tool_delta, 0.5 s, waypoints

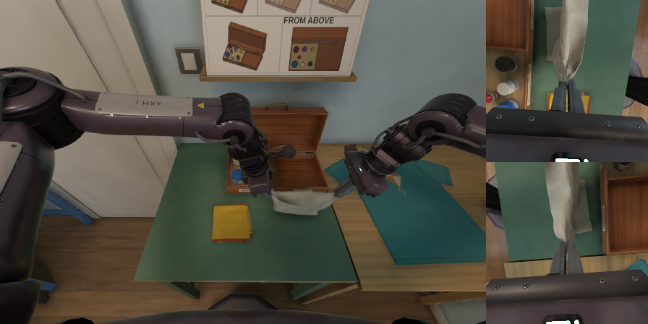R 284 462 291, -32 95 0, 1 0 100, 3. L 72 463 292, 32 95 0, 0 0 -100, 3. Base. Head 0 48. Camera 1434, 0 75 67, 100 0 0

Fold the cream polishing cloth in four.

R483437558500489500503 L481563558500488500498 B500500500
